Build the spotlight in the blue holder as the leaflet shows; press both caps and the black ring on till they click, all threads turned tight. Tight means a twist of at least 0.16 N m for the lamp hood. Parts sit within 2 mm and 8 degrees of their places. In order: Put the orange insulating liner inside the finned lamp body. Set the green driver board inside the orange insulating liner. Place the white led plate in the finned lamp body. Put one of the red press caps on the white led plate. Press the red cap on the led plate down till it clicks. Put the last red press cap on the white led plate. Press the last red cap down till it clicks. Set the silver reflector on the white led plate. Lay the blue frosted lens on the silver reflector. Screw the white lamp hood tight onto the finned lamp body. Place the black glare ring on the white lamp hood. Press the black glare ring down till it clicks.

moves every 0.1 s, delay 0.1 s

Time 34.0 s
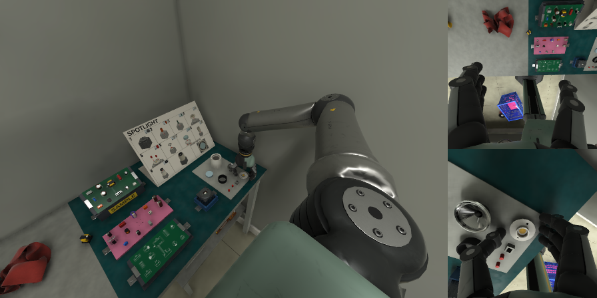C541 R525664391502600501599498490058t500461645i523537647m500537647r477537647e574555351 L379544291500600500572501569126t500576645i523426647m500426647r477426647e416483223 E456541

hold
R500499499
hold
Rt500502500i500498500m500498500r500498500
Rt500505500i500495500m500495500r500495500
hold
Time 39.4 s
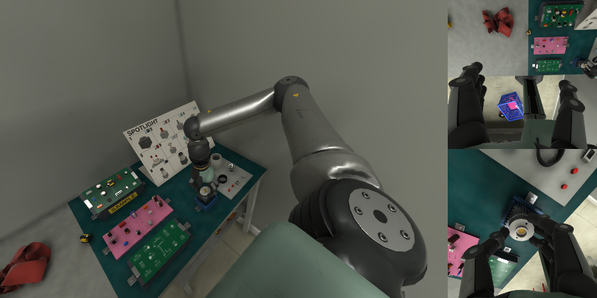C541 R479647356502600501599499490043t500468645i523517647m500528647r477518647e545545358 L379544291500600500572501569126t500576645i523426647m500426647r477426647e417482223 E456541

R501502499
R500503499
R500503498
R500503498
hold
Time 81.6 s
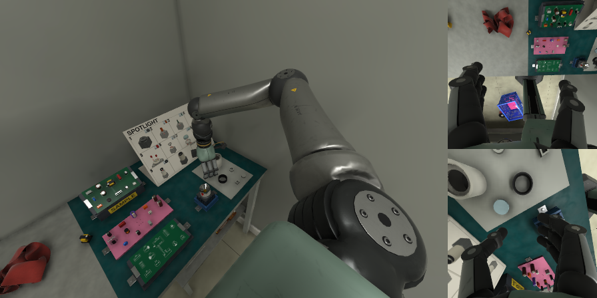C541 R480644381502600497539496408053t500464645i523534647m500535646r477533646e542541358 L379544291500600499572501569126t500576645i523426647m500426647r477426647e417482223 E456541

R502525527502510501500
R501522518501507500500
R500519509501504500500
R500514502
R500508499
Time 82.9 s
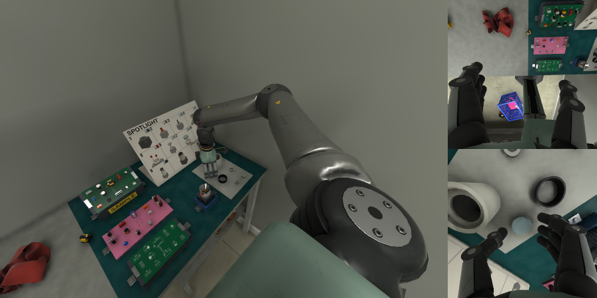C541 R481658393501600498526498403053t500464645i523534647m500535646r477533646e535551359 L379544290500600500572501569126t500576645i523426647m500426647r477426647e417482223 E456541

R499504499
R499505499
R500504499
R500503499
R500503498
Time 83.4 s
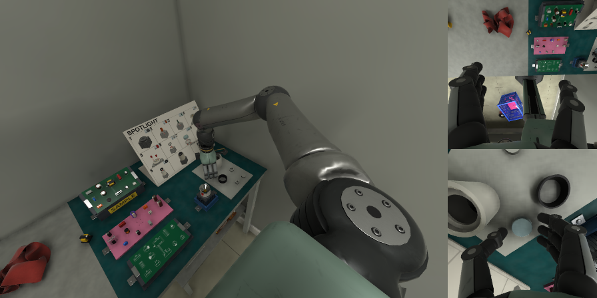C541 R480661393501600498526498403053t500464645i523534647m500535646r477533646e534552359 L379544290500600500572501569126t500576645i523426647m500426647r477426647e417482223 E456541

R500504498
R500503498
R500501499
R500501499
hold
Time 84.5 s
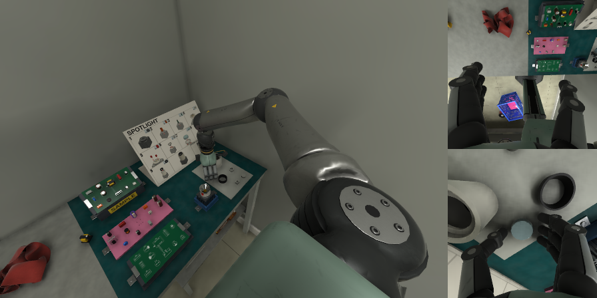C541 R480663393501600498526498403052t500465645i523534647m500535646r477533646e534554359 L379544291500600500572501569126t500576645i523426647m500426647r477426647e417482223 E456541

hold
R501499499t500503500i500496499m500497500r500497500
Rt500507500i500494499m500493500r500494500
Rt500510500m500490500r500490500
Rt500505500i500495500m500495500r500495500
Rt500505500i500496500m500495500r500496500
Rt500504500i500496500m500497500r500497500
Rt500502500i500501500m500499500r500500501
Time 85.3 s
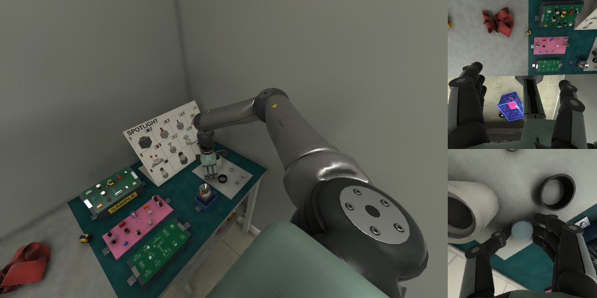C541 R480663394501600498526498403038t500471645i523527646m500527646r477526646e534554359 L379544290500600500572501569126t500576645i523426647m500426647r477426647e417482223 E456541

Rt500502499i500501500r500499500
R500494498t500503499i500500501m500498500
R500485498i500499500
R500473494500501501500t500502500
R500464487m500497499
R499460476
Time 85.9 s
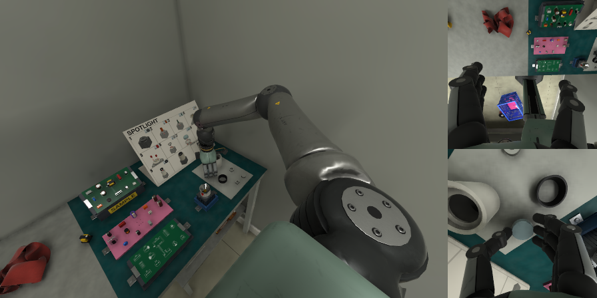C541 R481657392500600498525498403036t500473645i523526646m500527647r477524646e537551359 L379544290500600500572501569126t500576645i523426647m500426647r477426647e417482223 E456541

R499462464
R498466456
R498469454
R498469454e509484497
R499470454e505478496
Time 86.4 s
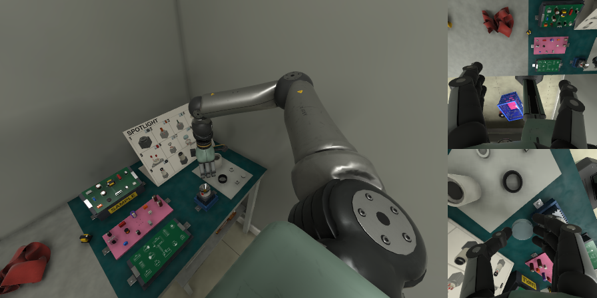C541 R479638374500600499525499403036t500473645i523526646m500526647r477524646e547542358 L379544290500600500572501569126t500576645i523426647m500426647r477426647e417482223 E456541

R499482460e500483497
R499503469e496496500
R499517482499499500500
R499519492
R500515498
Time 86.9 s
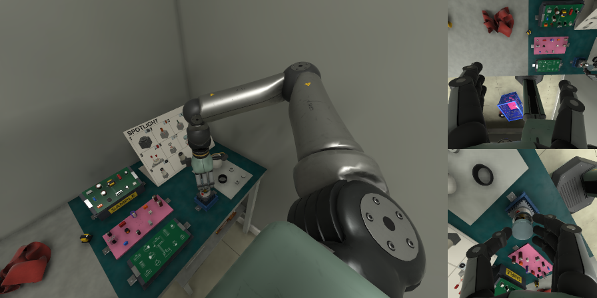C541 R479635356500600498526499403036t500473645i523526646m500526647r477524646e548537357 L379544291500600500572500569126t500576645i523426647m500426647r477426647e417482224 E456541

R500509499
R501503499
hold
hold
hold
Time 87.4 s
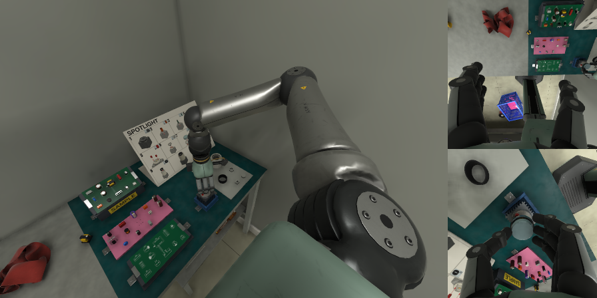C541 R479639356500600498526498403036t500473645i523526646m500526647r477524646e547540357 L379544291500600500572501569126t500576645i523426647m500426647r477426647e417482223 E456541

hold
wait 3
R499500499
R499501499500500499500
R500502499
R500502499500500499500
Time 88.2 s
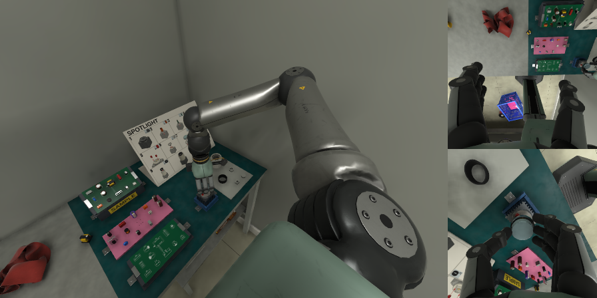C541 R479640356500600498526498403036t500473645i523526646m500526647r477524646e546540358 L379544291500600500572501569126t500576645i523426647m500426647r477426647e417482223 E456541

R500502499
R500502498
hold
hold
hold
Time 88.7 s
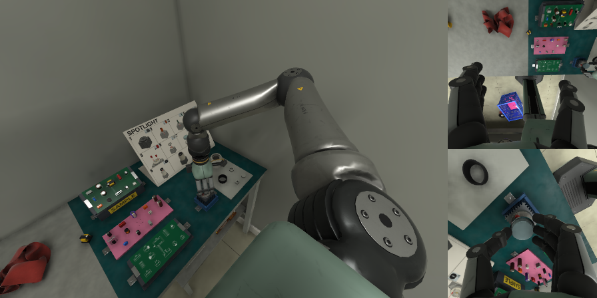C541 R479641356501600498526497403036t500473645i523526646m500526647r477524646e545540358 L379544291500600500572501569126t500576645i523426647m500426647r477426647e417482223 E456541

R500499499t500501500m500499500
R500500499t500499500m500499500
Ri500501500m500501500r500501500
Rt500499500m500501500
Rt500499500i500502500m500502500r500502500
Rt500498500i500502500m500502500r500502500
Rt500494500i500505500m500505500r500506500
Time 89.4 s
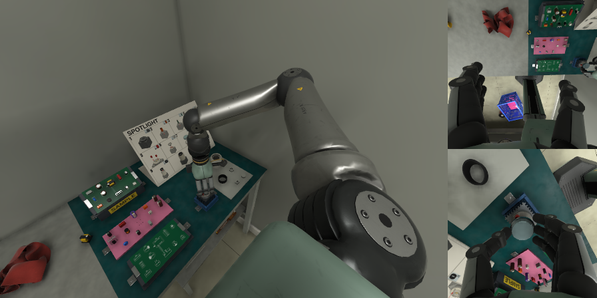C541 R479641356501600498526498403038t500472645i523527646m500528647r477525646e545540358 L379544291500600500572501569126t500576645i523426647m500426647r477426647e417482223 E456541

Rt500491500i500509500m500508500r500509500
Rt500489500i500511500m500510500r500512500
Rt500488500i500512500m500512500r500513500
hold
Rm500505500
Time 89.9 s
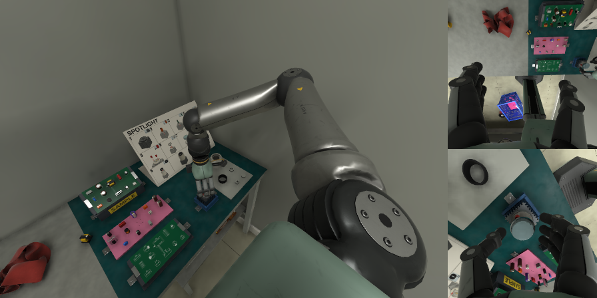C541 R479642356501600498526497403061t500460645i523539646m500539647r477539647e545540358 L379544291500600500572501569126t500576645i523426647m500426647r477426647e417482223 E456541

hold
Rt500498500
hold
R500498499
hold
R500497498
R500493499500499500500
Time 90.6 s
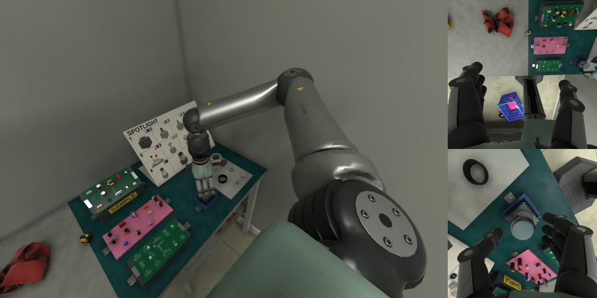C541 R479641356501600498526497403068t500456645i523542646m500542647r477542646e545540358 L379544291500600500572501569126t500576645i523426647m500426647r477426647e417482223 E456541

R500486499500496500500
R502483507500490500500
R504483519500482500500
R506489531500475500500e500491498
R507497538501470500500e498494499
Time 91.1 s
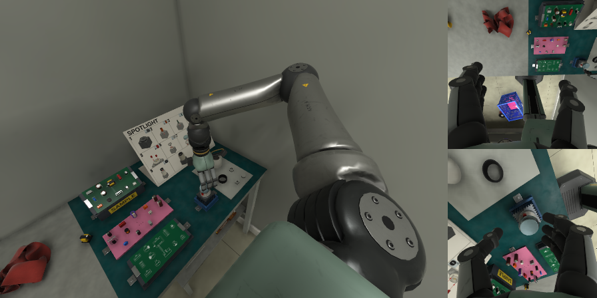C541 R479635360501600498540497409069t500456645i523542646m500542647r477542646e547538357 L379544291500600500572501569126t500576645i523426647m500426647r477426647e417482223 E456541

R507503540501466501500e496498500
R507504537501466501500e495498500
R507504536501466501500
R507503536501465501500
R507504536501465501500e491506502
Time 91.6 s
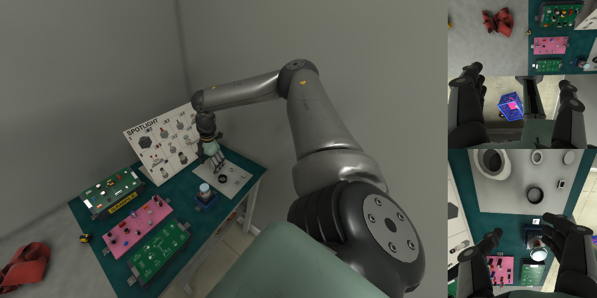C541 R484636383501600499588499453069t500456645i523542646m500542647r477542646e546535357 L379544291500600500572501569126t500576645i523426647m500426647r477426647e417482223 E456541

R507504536501465501500e489510503
R507504537501466501500e488512503
R507504538501468501500e485509502
R507506536501472501500e483511502
R505508529501478501500e482513502
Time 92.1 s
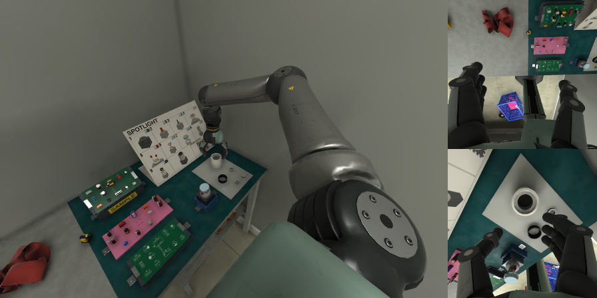C541 R488639405500600501599500513069t500456645i523542646m500542647r477542646e541539358 L379544290500600500572501569126t500576645i523426647m500426647r477426647e417482223 E456541

R504511518501485500500e484515502
R502512508501491500500e490516502
R501511501500495500500 Le501502505
R501507499
hold
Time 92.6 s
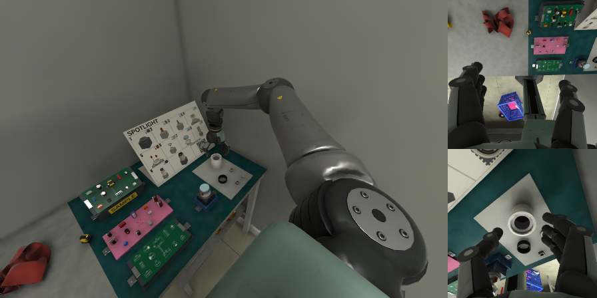C541 R489645412500600500594500534069t500456645i523542646m500542647r477542646e536546359 L379544290500600500572501569126t500576645i523426647m500426647r477426647e416482223 E456541

R500499498
hold
hold
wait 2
R500505499
R500511499501500500500
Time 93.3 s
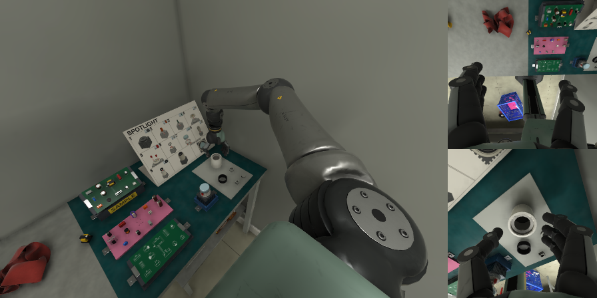C541 R489646412500600501594500534069t500456645i523542646m500542647r477542646e535547359 L379544290500600500572501569126t500576645i523426647m500426647r477426647e417482223 E456541

R500513498
R500512498
R501508498
R500503498
R500501498
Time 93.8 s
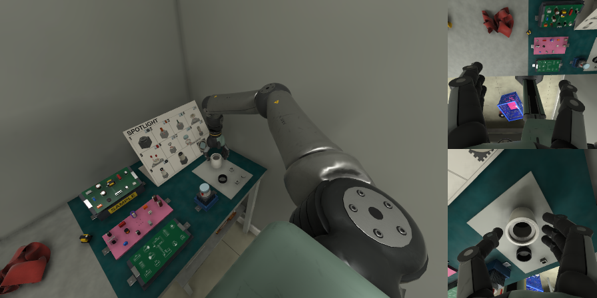C541 R489652412500600501594500534069t500456645i523542646m500542647r477542646e535550359 L379544290500600500572501569126t500576645i523426647m500426647r477426647e417482223 E456541

R500499499
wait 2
Rt500501500i500498500m500498500r500498500
Rt500505500i500495500m500495500r500495500
hold
Rt500505500i500495500m500495500r500495500
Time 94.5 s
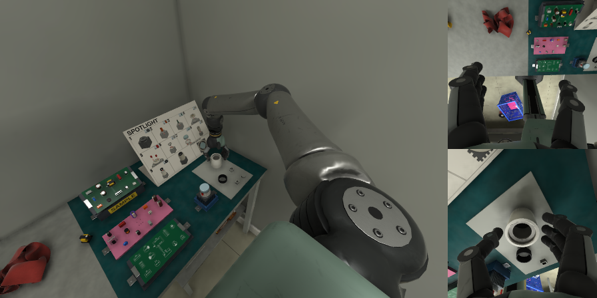C541 R489653412500600501594500534067t500457645i523541646m500541647r477541646e534551359 L379544290500600500572501569126t500576645i523426647m500426647r477426647e417482223 E456541

Rt500505500i500495500m500495500r500495500
Rt500505500i500495500m500495500r500495500
Rt500505500i500495500m500495500r500495500
Rt500501500i500495500m500499500r500495500
Ri500495500r500495500
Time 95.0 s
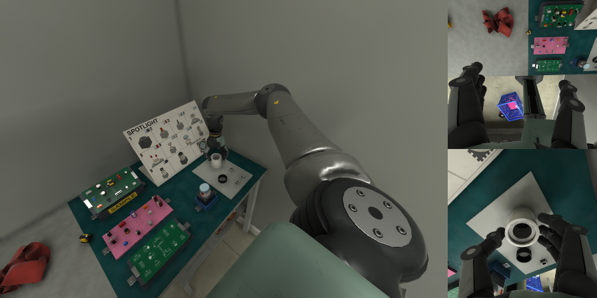C541 R489653412500600501594500534055t500463645i523534646m500535647r477534647e534551359 L379544290500600500572501569126t500576645i523426647m500426647r477426647e417482223 E456541

Ri500495500r500495500
Ri500495500r500495500
Ri500495500r500495500
Ri500495500r500495500
Ri500495500r500501500
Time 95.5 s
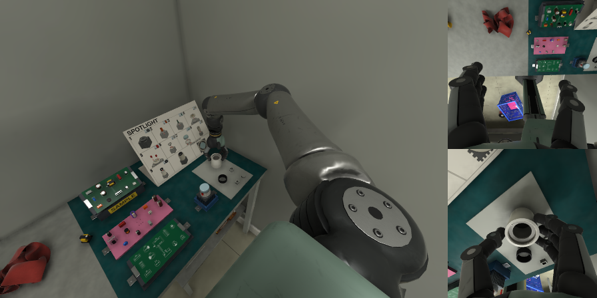C541 R489653412500600501594500534055t500462645i523527646m500535647r477528647e534551359 L379544290500600500572501569126t500576645i523426647m500426647r477426647e417482223 E456541

Ri500495500r500501500
Rt500507499i500498499m500497499r500497499
Rt500514497i500496498m500493498r500492498
Rt500519496i500493498m500491499r500490498
R500497498m500492499
R500490496500498500500i500492498m500491499r500491498
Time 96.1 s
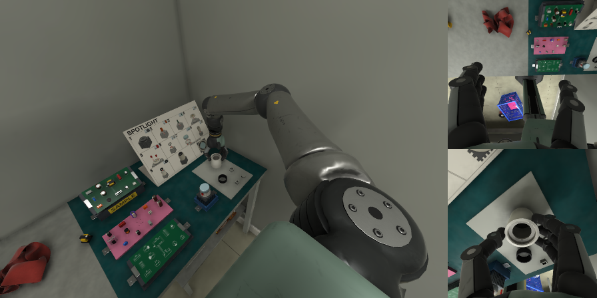C541 R489653412500600501594500534052t500464645i523524646m500534646r477526646e534551359 L379544290500600500572501569126t500576645i523426647m500426647r477426647e417482223 E456541

R500482493500496500500i500491498m500490498
R498477481500491500500
R495474468500486500500
R492473458500481500500
R491474452500477500500
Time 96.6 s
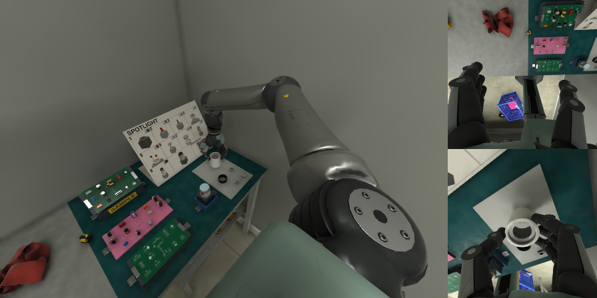C541 R488644405499600501589500546052t500464645i523524646m500534646r477526647e541544358 L379544290500600500572501569126t500576645i523426647m500426647r477426647e417482223 E456541

R492475451499473500500
R492476451499472500500
R492476452499472500500e505483496
R491475452499473500500
R492476453499476499500
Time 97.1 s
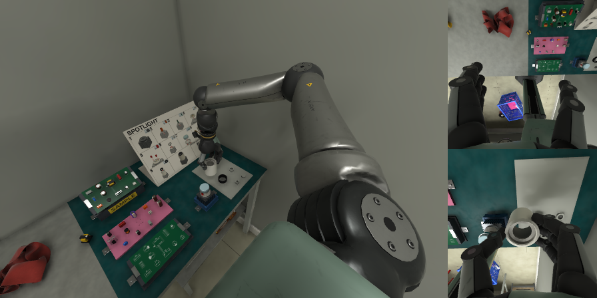C541 R483631379499600501557500582052t500464645i523524646m500534646r477526647e550536356 L379544290500600499572501569126t500576645i523426647m500426647r477426647e417482223 E456541

R492478455500478499500
R493484462500483500500
R494491469499488500500
R497502481499493500500
R499510491499496500500
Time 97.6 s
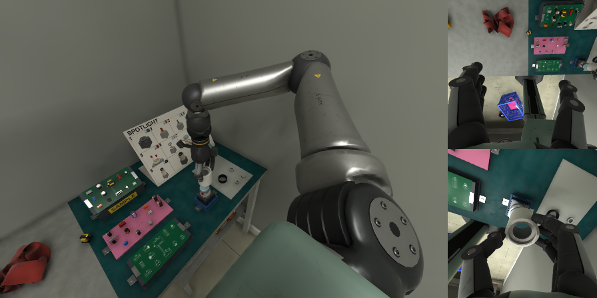C541 R479622358499600501524499597052t500464645i523524646m500534646r477526647e550530355 L379544291500600500572501569126t500576645i523426647m500426647r477426647e417482224 E456541

R500510497
R500505499
R500501499
hold
R500499498
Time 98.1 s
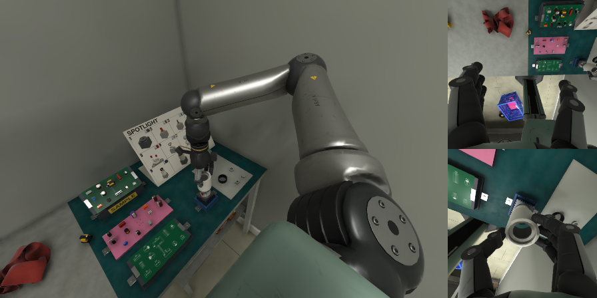C541 R479626356499600500520500598052t500464645i523524646m500534646r477526647e549532355 L379544291500600500572501569126t500576645i523426647m500426647r477426647e417482223 E456541

hold
hold
hold
R500500499
R500502498501500499500
R500504498
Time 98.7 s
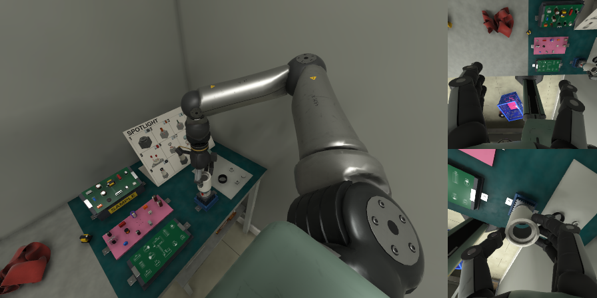C541 R479627356499600500520500598052t500464645i523524646m500534646r477526647e549532356 L379544291500600500572501569126t500576645i523426647m500426647r477426647e417482223 E456541

R499506498
R499509499
R500512499
R501513498
R501513498
